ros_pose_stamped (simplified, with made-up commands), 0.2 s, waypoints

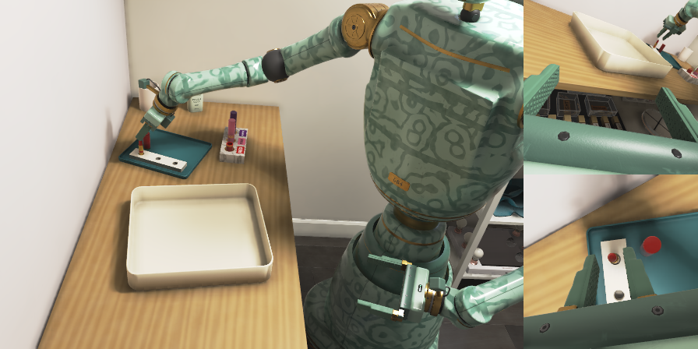R 459 -685 96, 32 -44 -84, -81 -59 0, 29. L 350 104 99, 51 -86 -7, -84 -51 19, 110. Camera 1052 468 904, -56 -58 -59, -76 64 9
right_pose: {position: {x: 0.4586, y: -0.6846, z: 0.0959}, orientation: {x: 0.856, y: -0.433, z: 0.251, w: 0.129}}
right_gripper: {position: 0.0290}
left_pose: {position: {x: 0.3498, y: 0.1042, z: 0.0995}, orientation: {x: 0.668, y: -0.300, z: 0.556, w: 0.393}}
left_gripper: {position: 0.1100}

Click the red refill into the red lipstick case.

right_pose: {position: {x: 0.4627, y: -0.6855, z: 0.0905}, orientation: {x: 0.858, y: -0.429, z: 0.251, w: 0.129}}
left_pose: {position: {x: 0.3496, y: 0.1042, z: 0.0997}, orientation: {x: 0.668, y: -0.300, z: 0.556, w: 0.393}}
